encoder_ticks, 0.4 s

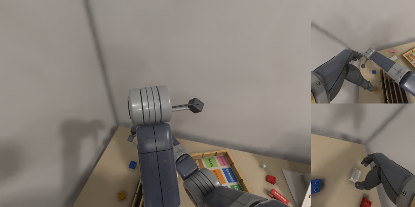R joints -11 43 -15 42 18 -48 -13, 639 1 57, 0 0 -100, 86 51 0, 64, tips 15 7 125, 24 86 125, 6 86 126, -10 40 66, -22 39 59. L joints -82 65 46 103 -67 -98 -1, 426 -48 381, 0 0 -100, -100 0 0, 96, tips 15 12 123, 21 -106 124, 4 -106 125, -13 -107 122, -28 -104 102. Torso joints 650. Base. Camera 117 -14 760, 75 -12 -65, -15 -99 0
1924,2534,1879,2529,2250,1507,1899,64,15,7,125,24,86,125,6,86,126,-10,40,66,-22,39,59,1117,2788,2569,3217,1289,931,2038,96,15,12,123,21,-106,124,4,-106,125,-13,-107,122,-28,-104,102,650,0,0,2048

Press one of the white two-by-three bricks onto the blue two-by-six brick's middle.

1924,2534,1879,2524,2252,1511,1897,64,15,7,125,24,87,125,6,86,126,-10,40,66,-21,39,59,1117,2788,2569,3217,1290,931,2038,96,15,12,123,21,-106,124,4,-106,125,-13,-107,122,-28,-104,102,650,0,0,2048
